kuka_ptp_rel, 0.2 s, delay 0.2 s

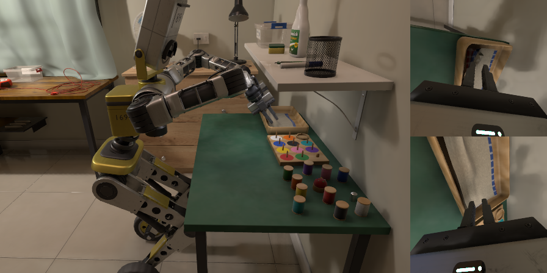R joints 108 -7 -108 76 74 -73 1, 540 95 780, 61 -3 -79, 79 -4 61, 16. L joints 117 59 -121 107 -108 53 -38, 551 285 778, 61 -3 -80, 79 -4 61, 16. Torso joints 173. Base. Camera 246 -1012 1212, -1 91 -42, 100 0 -3

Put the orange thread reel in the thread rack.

R: PTP_REL {A1 1.38, A2 0.12, A3 0.14, A4 2.76, A5 -1.33, A6 -1.12, A7 2.61}
L: PTP_REL {A1 0.97, A2 2.33, A3 0.39, A4 3.08, A5 -2.36, A6 0.54, A7 1.45}
